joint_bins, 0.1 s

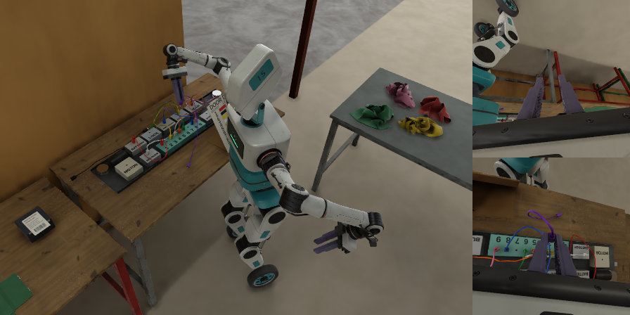R joints 79 99 -55 94 131 -113 -107, 288 -441 284, -1 56 -83, 87 41 26, 14. L joints 150 53 52 96 55 109 -7, -1 555 226, 50 -30 -81, 52 85 0, 31. Torso joints 375. Base. Camera 623 1131 1496, -28 -64 -72, -93 35 5

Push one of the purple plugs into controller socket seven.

97 132 143 122 129 128 114 0 128 128 128 128 128 127 128 62 129 128 128 128
